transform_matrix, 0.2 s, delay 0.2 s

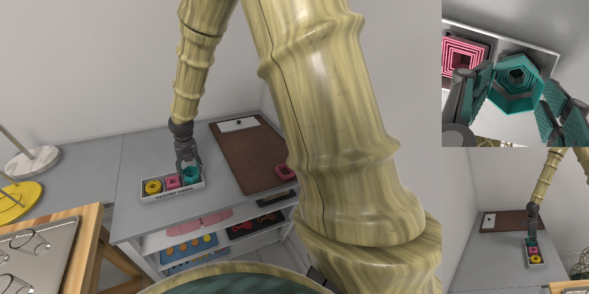R 631 -114 923, -1 0 -100, -10 -99 1, 64. Base. Head -24 41. Camera 127 -34 1479, 69 -31 -66, -41 -91 0
matrix: 0.995 -0.102 -0.014 0.631 -0.103 -0.995 -0.004 -0.114 -0.014 0.006 -1.000 0.923; gripper: 0.064
base: 0.000 0.000 0.000
head: -0.418 0.715

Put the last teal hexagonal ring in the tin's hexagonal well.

matrix: 0.995 -0.102 -0.014 0.634 -0.103 -0.995 -0.005 -0.116 -0.014 0.006 -1.000 0.919; gripper: 0.059
